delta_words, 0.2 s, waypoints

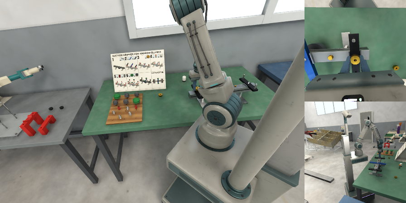R 239 531 757, 0 100 0, -99 0 -13, 27. Base. Camera 1451, -6 63 77, 100 9 0

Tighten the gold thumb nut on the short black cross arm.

R right 0 open 14 B500500500
